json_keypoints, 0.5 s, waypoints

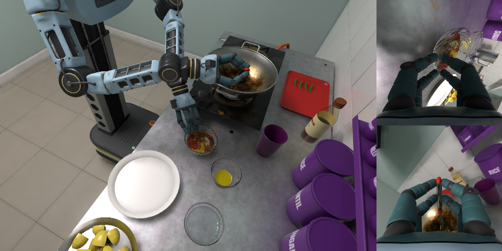R 675 -121 285, 90 44 0, 33 -67 -66, 4, tips 18 -10 131, 19 10 130, -19 11 130, -19 -10 131. L 568 -223 49, 57 -45 -69, 62 -31 72, 1, tips 19 7 131, 19 -10 131, -19 -8 130, -19 10 131. Camera 725 -671 668, -22 58 -79, 90 43 6
{"right": {"points": [566.5, -173.3, 284.4, 670.6, -113.0, 292.7, 678.5, -129.1, 276.8], "thumb": [18.0, -10.4, 130.6], "index": [18.6, 9.8, 130.5], "middle": [-18.6, 10.9, 130.3], "ring": [-18.6, -9.9, 130.8]}, "left": {"points": [499.5, -169.2, 131.0, 574.7, -226.4, 56.2, 561.8, -219.9, 41.2], "thumb": [18.5, 7.4, 130.8], "index": [18.6, -9.7, 131.0], "middle": [-18.6, -7.5, 130.4], "ring": [-18.6, 9.9, 130.8]}}

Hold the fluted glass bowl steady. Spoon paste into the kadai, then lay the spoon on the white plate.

{"right": {"points": [566.0, -172.4, 284.8, 670.7, -113.3, 291.4, 677.2, -126.8, 278.2], "thumb": [17.6, 6.6, 122.6], "index": [19.6, -16.2, 115.5], "middle": [-17.6, -18.2, 112.2], "ring": [-17.6, 16.0, 115.9]}, "left": {"points": [499.2, -169.0, 131.2, 574.3, -226.2, 56.5, 562.0, -219.9, 42.0], "thumb": [18.7, -1.0, 126.7], "index": [18.6, 3.3, 125.8], "middle": [-18.6, 6.5, 123.4], "ring": [-18.6, -6.0, 122.9]}}
